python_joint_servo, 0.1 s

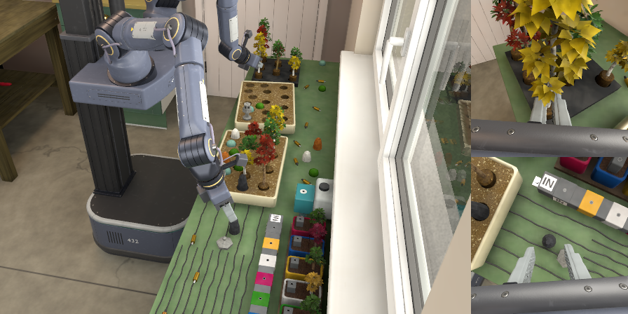R joints 27 64 -53 60 -117 -63 68, 487 -590 88, 30 18 -94, 51 -86 0, 43. L joints -34 79 -36 120 73 -40 12, 420 304 78, 39 72 -57, 87 -50 -3, 7. Torso joints 494. Base. Camera 676 -1444 917, -16 78 -60, 98 20 1
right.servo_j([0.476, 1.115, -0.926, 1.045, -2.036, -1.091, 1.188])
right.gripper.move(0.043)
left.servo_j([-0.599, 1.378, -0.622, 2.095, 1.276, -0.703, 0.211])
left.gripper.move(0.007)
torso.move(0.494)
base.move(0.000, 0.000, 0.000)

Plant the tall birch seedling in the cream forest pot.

left.servo_j([-0.598, 1.378, -0.623, 2.096, 1.275, -0.703, 0.212])
left.gripper.move(0.005)
